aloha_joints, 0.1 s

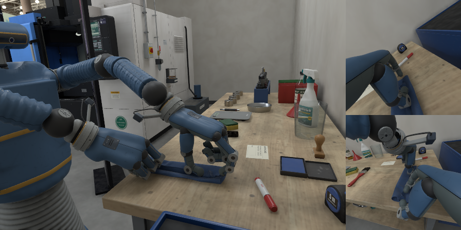R joints 115 34 47 102 -132 -16 121, 772 -56 13, 2 64 -77, 100 -3 0, 15, tips 29 46 176, 31 104 178, 11 70 119, -19 65 106. L joints 103 -10 42 37 -82 -36 58, 1005 -63 15, 21 -3 -98, -98 4 -21, 27, tips 30 -38 176, 30 -112 178, 11 -70 119, -19 -65 107. Torso joints 187. Camera 1174 -692 368, -40 88 -24, 91 40 -7
[1.796, -0.177, 0.739, 0.646, -1.432, -0.630, 1.010, 0.17, 0.030, -0.038, 0.176, 0.030, -0.112, 0.178, 0.011, -0.070, 0.119, -0.019, -0.065, 0.107, 2.002, 0.602, 0.819, 1.775, -2.299, -0.271, 2.116, 0.10, 0.029, 0.046, 0.176, 0.031, 0.104, 0.178, 0.011, 0.070, 0.119, -0.019, 0.065, 0.106, 0.187]

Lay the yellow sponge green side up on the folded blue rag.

[1.819, -0.170, 0.746, 0.659, -1.419, -0.641, 0.998, 0.17, 0.030, -0.038, 0.176, 0.030, -0.112, 0.179, 0.011, -0.070, 0.120, -0.018, -0.065, 0.106, 2.046, 0.595, 0.791, 1.782, -2.257, -0.256, 2.103, 0.09, 0.029, 0.046, 0.176, 0.031, 0.104, 0.178, 0.011, 0.070, 0.120, -0.019, 0.065, 0.107, 0.187]
